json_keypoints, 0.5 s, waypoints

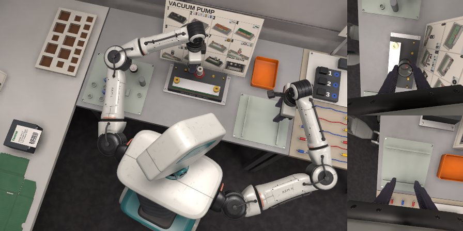R 490 -277 983, 0 0 -100, 98 22 0, 56. L 511 134 1014, -1 0 -100, 88 48 -1, 40. Base. Camera -69 -76 2267, 26 14 -96, 45 -89 -1
{"right": {"points": [489.9, -277.1, 1102.5, 452.3, -285.5, 982.6, 526.7, -268.6, 982.4]}, "left": {"points": [512.9, 134.0, 1134.1, 537.7, 148.2, 1013.7, 484.6, 119.4, 1014.5]}, "base": [0.0, 0.0, 0.000]}

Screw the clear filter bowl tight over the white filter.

{"right": {"points": [489.3, -277.5, 1102.4, 452.3, -285.7, 982.3, 526.7, -268.3, 982.5]}, "left": {"points": [546.3, 105.9, 1116.7, 566.5, 120.2, 996.6, 525.2, 91.2, 996.8]}}
